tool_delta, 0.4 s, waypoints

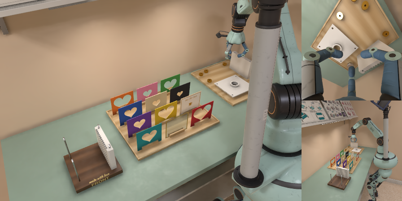R 421 714 1256, 0 100 -1, 73 1 69, 47, tips 0 -32 133, 27 16 132, -27 16 133. Base. Camera 876, -2 62 78, 100 4 0

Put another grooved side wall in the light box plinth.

R496606510499501529499i500500500m500500499 B500500500
